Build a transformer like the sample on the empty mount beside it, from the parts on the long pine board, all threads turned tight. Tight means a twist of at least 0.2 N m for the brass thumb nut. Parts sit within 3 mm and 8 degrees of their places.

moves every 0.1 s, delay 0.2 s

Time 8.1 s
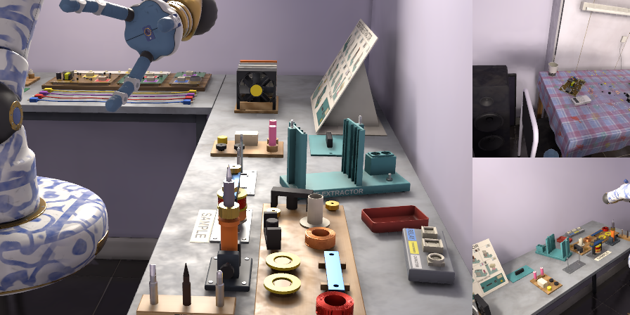C518 R455529474464507407415537536142t500418647i571541647m429541647e409496564

hold
Re499493490
Re497483474
Re497478464
Re498479460
Re500483461
Re501487464
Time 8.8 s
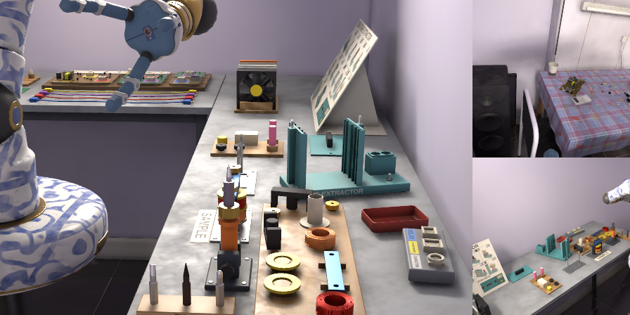C518 R455529474464507407415537536142t500418647i571541647m429541647e408488550

R501500499500499500500t500502500i498499500m502499500e501490468
R508503499502493499500t500508500i493496500m507496500e496492472
R517507498504485497500t500512500i490494500m510494500e490492471
R529513497507476495500t500511500i491495500m509495500e486491457
R540518496511468494500t500508500i491495500m509495500
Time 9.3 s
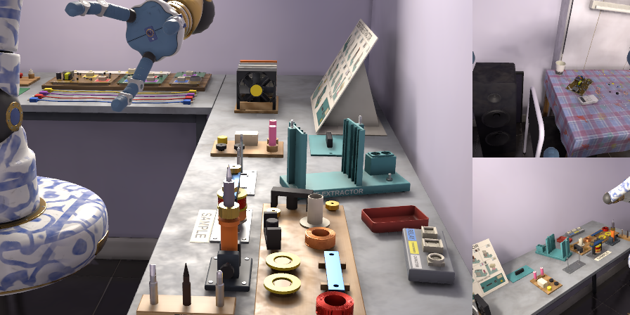C518 R459531474475510404412538527132t500426647i564537647m436537647e406482532

R548522498514464493500t500506500i491495500m509495500e486498426
R552524502517463493500t500505500i491495500m509495500e488505427
R554524509519464494500t500505500i491495500m509495500e488512428
R554525512521464496500t500507500i491495500m509495500e490518431
R553524517524464498500t500508500i491494500m509494500e492523432
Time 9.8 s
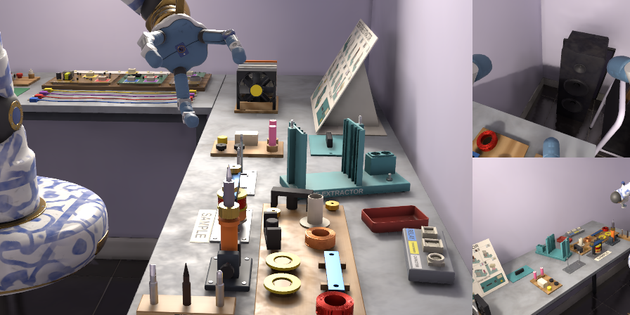C518 R487543475538536415414549482105t500437647i551529647m449529647e399482497

R551523522526465501500t500508500i490494500m509494500e496530433
R550521527527464505500t500508500i490494500m510494500
R548519531528463510500t500508500i496498500m504498500
R543515535525462517500t500508500i496498500m505498500e540556441
R538514538519462523500t500509500e564561457
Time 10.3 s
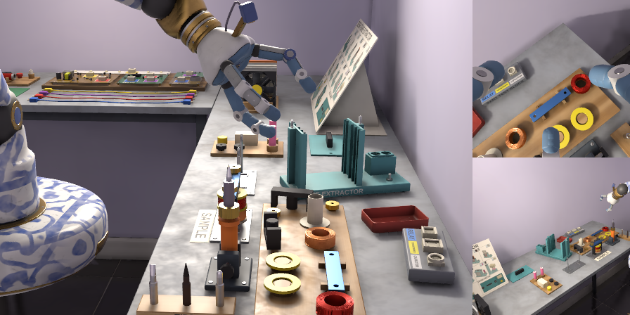C518 R516556489570568478430558458077t500449647i538522647m462522647e402499463

R531518539508464529500t500503500i494496499m506497499e582549490
R524523540498466533500t500513498i481489495m518489495e590532525
R516534538490472531500t500503500i500500499m500500499e583521545
R510547531484480525500i504503501m496502501e566519549
R505556521485487517500e547521538
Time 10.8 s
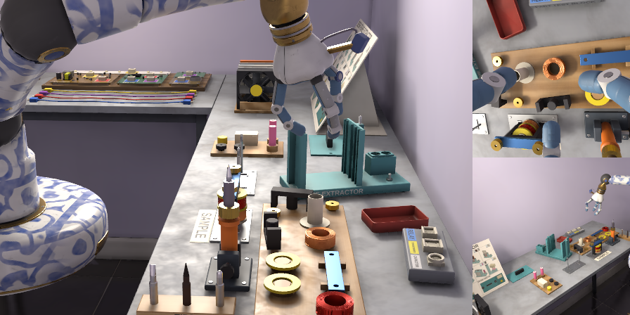C518 R529570511521596517443526423050t500462646i526515645m474515645e444522463

R503560513489492510500
R501559505493496504500i502501500m498501500
R501556503496498502500
R500546502
R500532501
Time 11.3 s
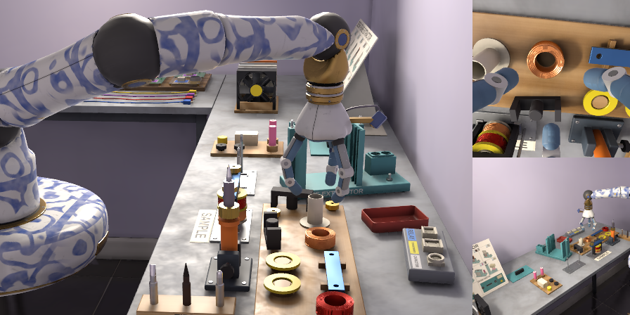C518 R530602517500600501453500412066t500459647i535521647m465520647e460534475

R499516499
hold
hold
hold
R500499500
hold
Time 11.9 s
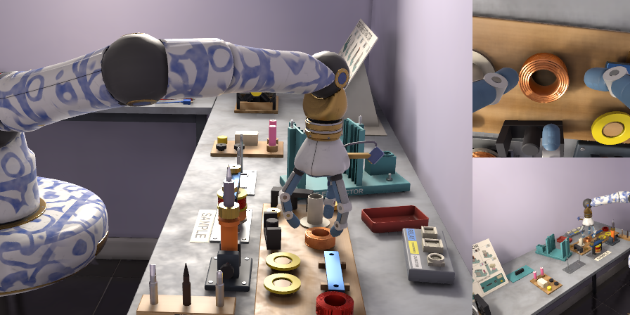C518 R530611517500600500453500412066t500459647i536521647m465520647e461538474

R500494500
R500483500
R500473500
R500468500
R500465500e497488504
R500465500e498489505
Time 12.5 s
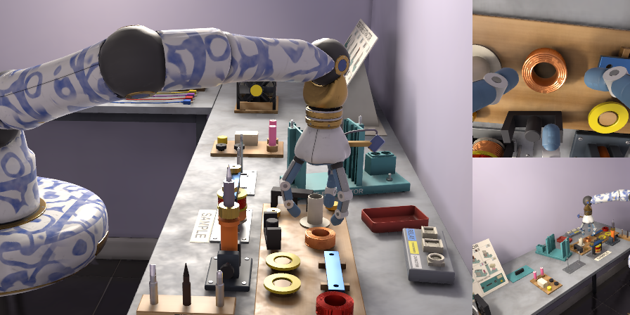C518 R530602517500600500453500412066t500459647i536521647m465520647e460533475

R500465500e498487506
R500465500
R500465500
R500466500
R500468500
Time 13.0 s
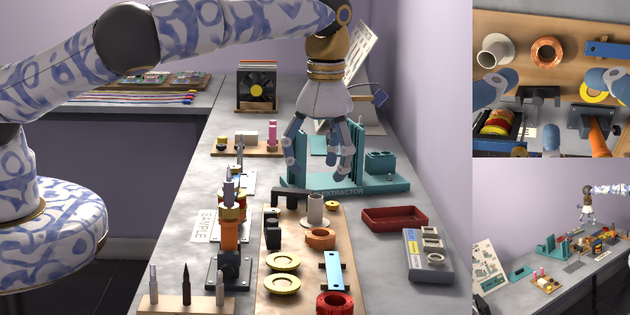C518 R530583517500600501453501412066t500459647i536521647m465520647e458526478

R500471500499500500500
R500480500
R500491500
R500498500
R500500500
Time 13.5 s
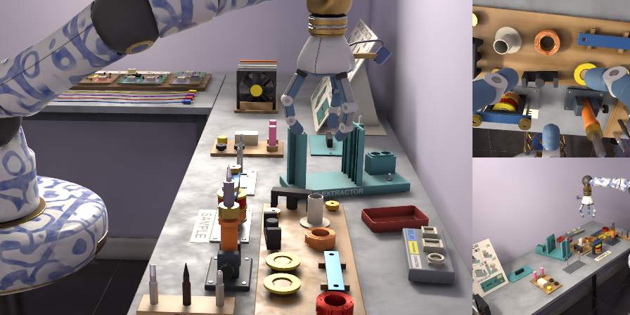C518 R530568517500600500453500412066t500459647i536521647m465520647e458521482

hold
hold
R502497498499500498500
R504492494498500494500
R506486490497500490500
R509478485494499486500
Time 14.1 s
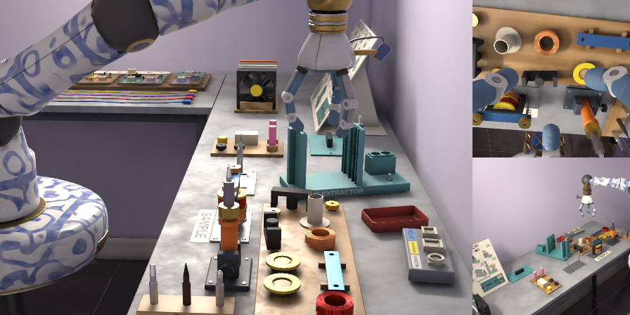C518 R531567517502600499453500412066t500459647i536521647m465520647e457520482

R511471482492498482500
R512464481490497479500
R511458480487496476500
R509453482484494474500e461469497
R506449486481491473500e456466502
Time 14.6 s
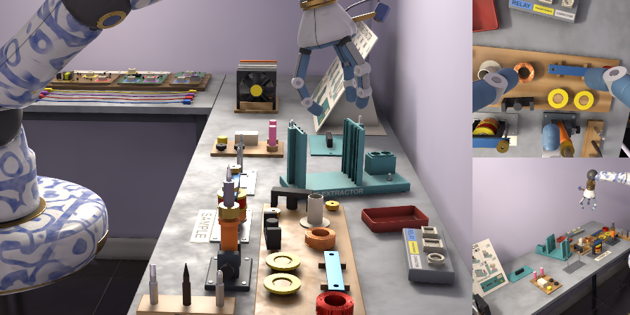C518 R538552507534593486456502410066t500459647i536521647m465520647e444508478

R501449494477487474500e453466508
R497454503474484476500e451466516
R494466515471480480500e452469525
R494483526469476485500e456472533
R496502535473473489500e465477538
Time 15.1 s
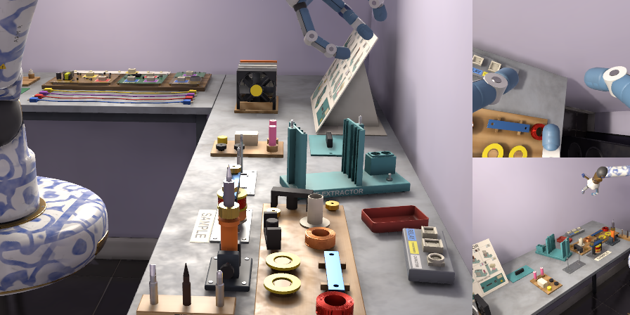C518 R540524503577555468475479405066t500459647i536521647m465520647e418490485

R501516540483472494500e478485533
R507520542497471497500e492493523
R512515544511471500500e504499509
R513512542520473506500e514503499
R509516536522476514500e522506494
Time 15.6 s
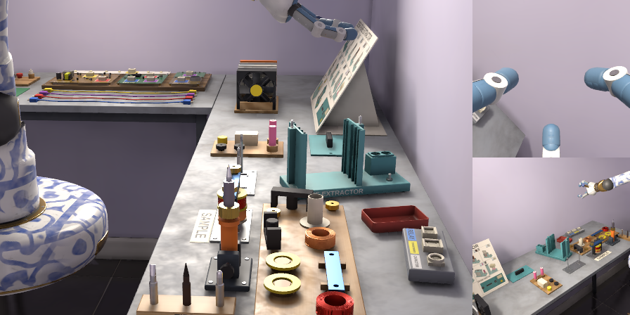C518 R541527525594533500517452414066t500459647i536521647m464520647e409483500

R502527527520479522500e526508493
R493540516515484530500e529510495
R484551504509489536500
R476559489501496540500
R469558475493503543500
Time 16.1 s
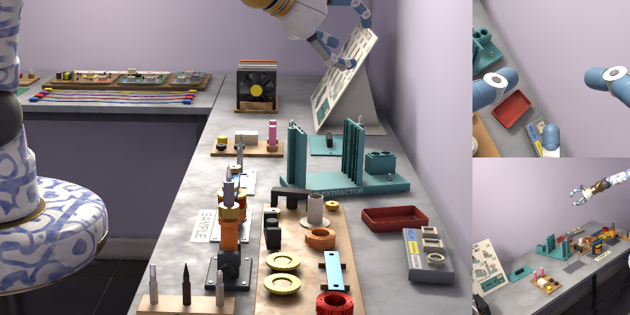C518 R541544541568557546558498418066t500459647i536521647m464520647e423487498

R468550464488510543500
R472538459485518539500e528511516
R482522462484524532500e526511519
R492509471484527524500e524512518
R502501481487528516500e521512517
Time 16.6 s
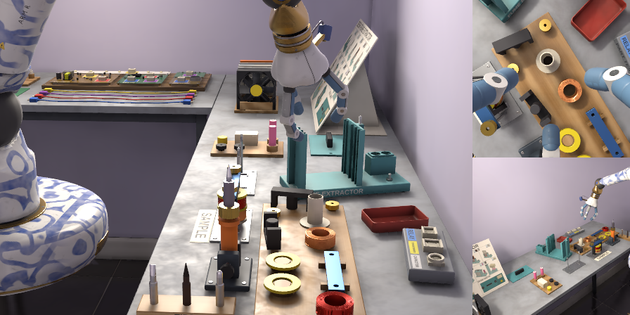C518 R524572524515595528532522408066t500459647i536521647m464520647e437493504

R508496491490528510500e519511516
R512493498492526506500e516510515
R513493501494523503500
R512494503495520501500
R510495504496516500500
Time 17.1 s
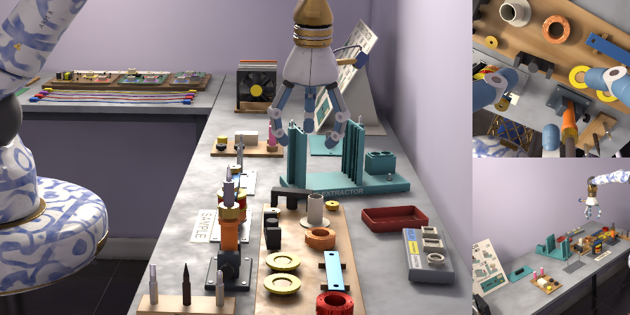C518 R526571515499600506478505403066t500459647i536521647m464520647e446498512

R508495504497513500500
R506496503498510500500
R504498502499506499500
hold
R500499501
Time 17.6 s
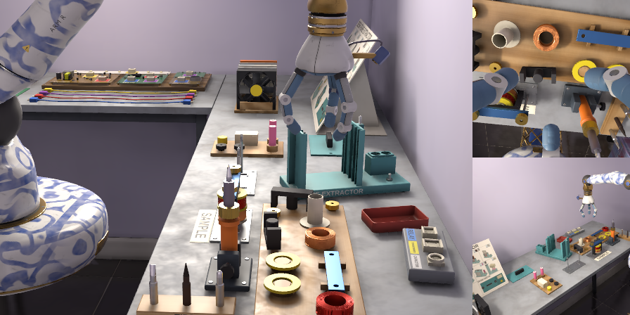C518 R530568517500600500453500412066t500459647i536521647m464520647e449501515

hold
hold
hold
R499512500
R499525500
R500531500
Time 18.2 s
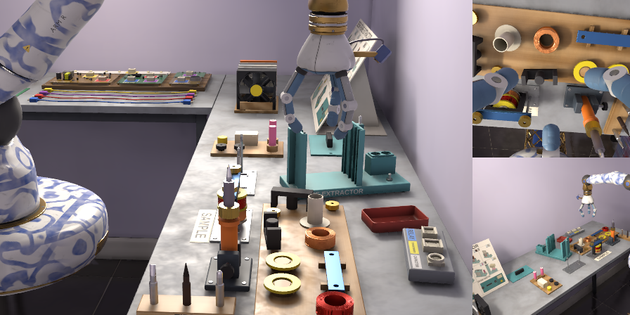C518 R531569517500600500453500412066t500459647i536521647m464520647e449501515

R500533499
R499534499
R499534500
R500534500
R500533500499500500500
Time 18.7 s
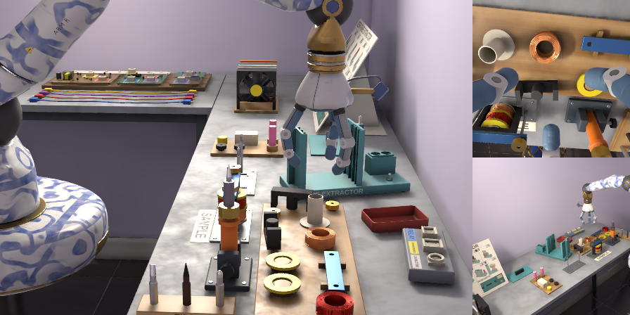C518 R530587517500600500453500412066t500459647i536521647m464520647e452504515

R499534500
R499533500
R499530499
R500523499
R500513500
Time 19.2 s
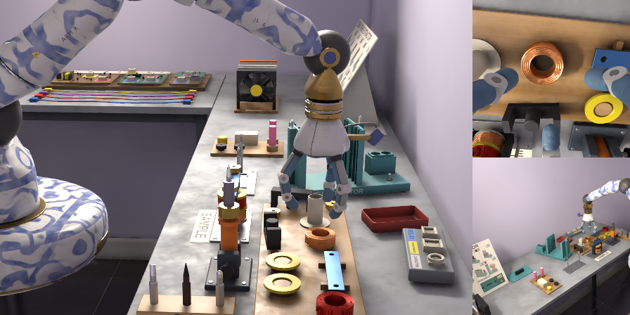C518 R530606517500600499453499412066t500459647i536521647m464520647e457509516

R500504500
hold
hold
R502507506
R504514511
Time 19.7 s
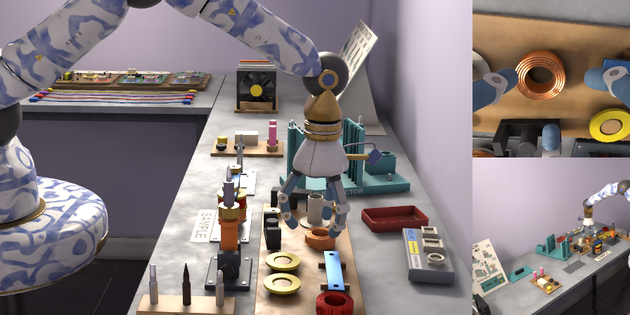C518 R530611517500600499453499412066t500459647i536521647m464520647e458510516

R503517508
R501516503501500500500t500504500i498499500m502499500
R500511500t500506500i496497500m504498500
R500505500t500506500
R499502500t500506500i496497500m504498500
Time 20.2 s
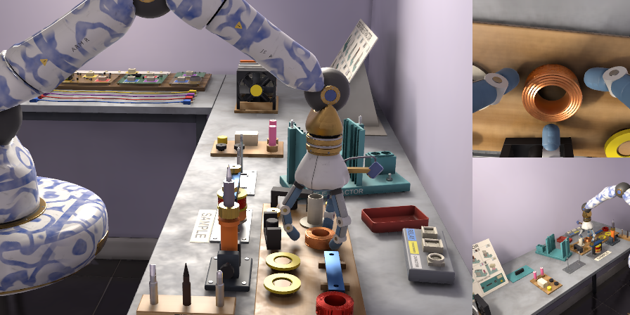C518 R531619520500600500453500412062t500462647i534520647m466520647e462514517

Rt500506500i495498500m504497500
Rt500506500i495498500m504497500
Rt500500499i495498500m504497500
Ri500500499m505498500
Rt500499499m505498500
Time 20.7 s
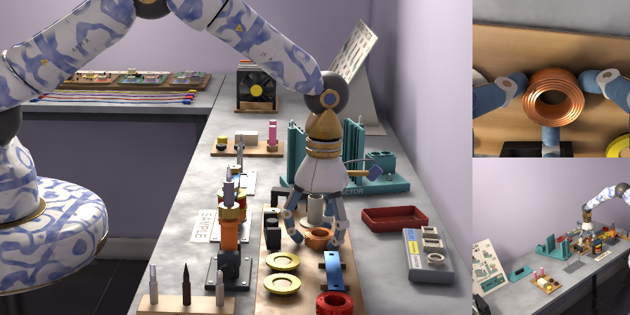C518 R531619520500600500453500412051t500468647i531518647m471516647e462514517

Rt500503499i497498499m502499499
Rt500509498i490495498m508495497
R501498500t500514496i483491495m514492494
R500487501t500514496i482490494m517491493
R500474504
R499462513i483489494
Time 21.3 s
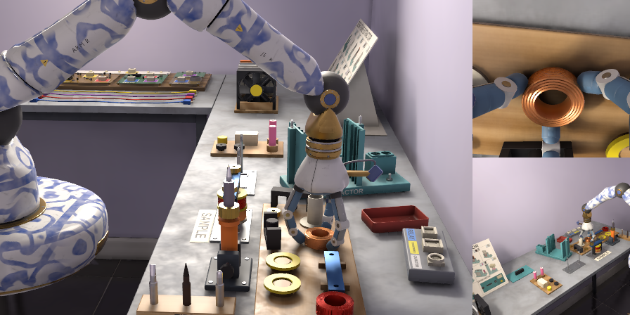C518 R531619520500600500453500412047t500469646i529517646m474515646e461514517

R499458524
R499467537
R499481544
R499499535
R500508520
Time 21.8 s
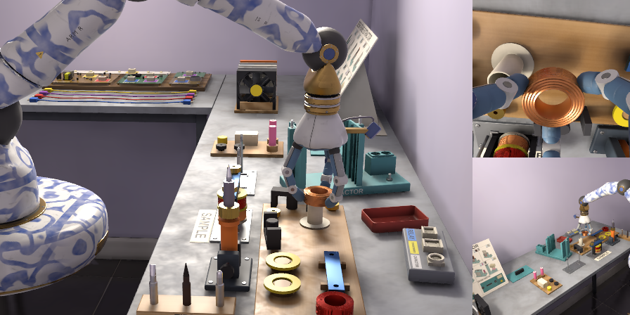C518 R531601533500600500453500412047t500469646i529517646m475515646e456508524

R500507508
R500502502500500500500
hold
hold
R501502500
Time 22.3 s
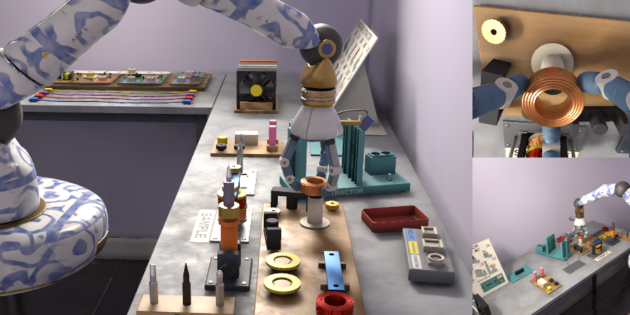C518 R531603541500600500453500412047t500469646i529517646m475515646e457509527

R502505500
R501505500
R500504500
R500504500
R500506500
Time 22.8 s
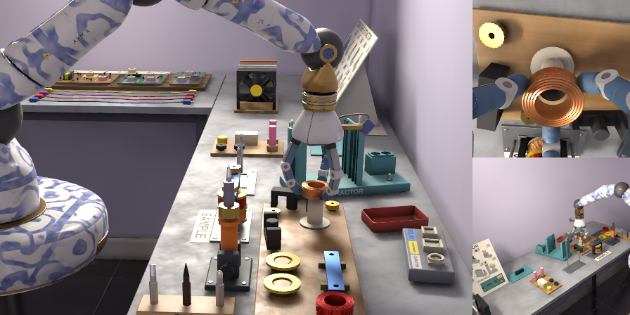C518 R531605541500600500453500412047t500469646i529517646m475515646e458511527

R500510500
R499513500
R499514500
R500515500
R500515500
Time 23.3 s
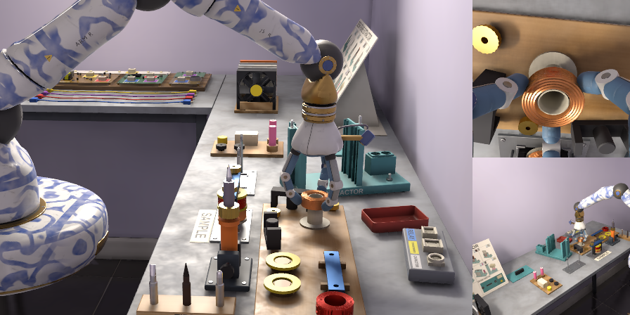C518 R531612541499600500453500412047t500469646i529517646m475515646e460513528

R500514500t500510497i486492496m512494496
R500510499t500503499i495497499m504498499
R500506499t500499500i501500500m499500500
Rt500499500i501500500m499500500
Rt500498500i501501500m499501500
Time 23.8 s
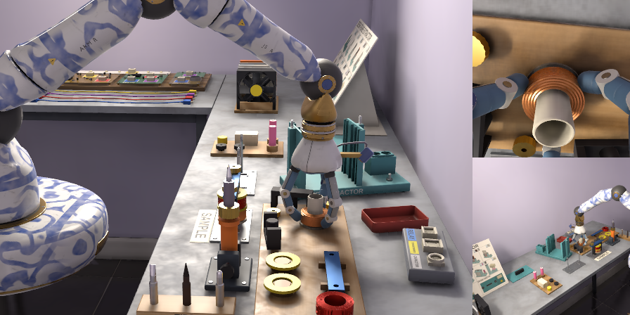C518 R531618541500600500453500412049t500468646i530517647m474515647e462516528

Rt500498500i502501500m498501500
Rt500494500i505503500m494504500
Rt500494500m493504500
Ri502501500m495503500
hold
R500494500i499499500
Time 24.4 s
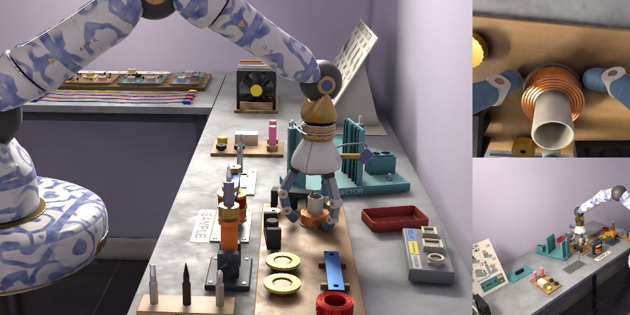C518 R531618541500600500453500412063t500461647i535520647m467519647e462516528

R500483500
R499469498i499500500
R497458493
R492459482500495498500t500499500i501501500m498501500e480474485
R486470469500487493500
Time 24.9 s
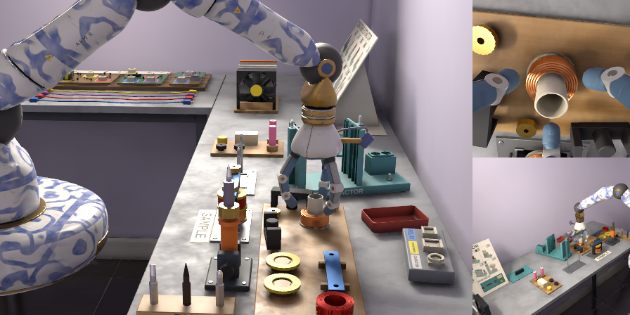C518 R531606540500600500453500412063t500460647i534520647m466520647e457510527

R482486458499477490500t500499500
R479500452497468490500
R479510450496463496500
R480516450496462504500
R482520454497467509500
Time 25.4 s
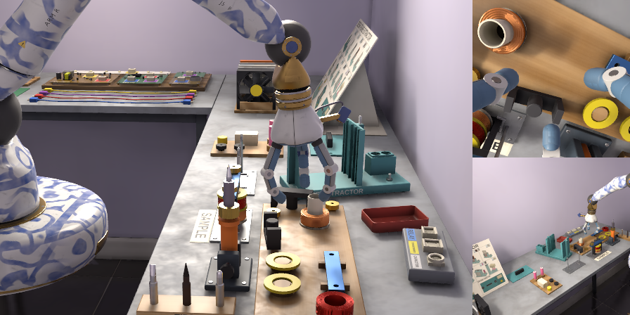C518 R522600517514599500498500400066t500459647i535521647m465521647e443496513

R485522460499476510500
R488522470499486508500
R493521481499494504500
R496515491
hold
